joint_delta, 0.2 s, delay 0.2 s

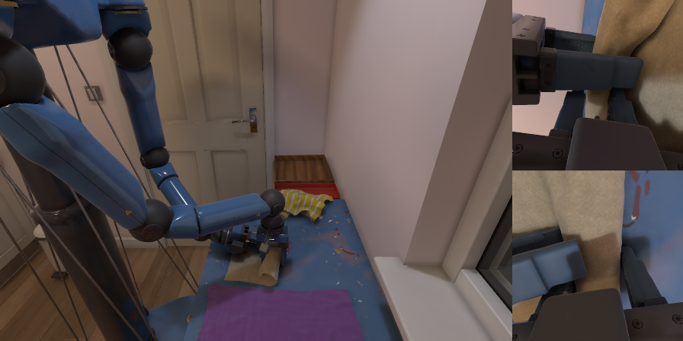R joints -28 17 69 0 -86 -58, 483 3 836, 0 0 -100, 100 -6 0, 54. L joints -44 -11 74 -99 -40 24, 463 40 854, 96 -5 -26, -26 2 -96, 30. Torso joints 790. Base. Camera 494 -612 1504, -7 87 -48, 100 6 -5

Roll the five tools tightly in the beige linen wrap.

R503510486500504497494 L497497504503497498500 B500500500
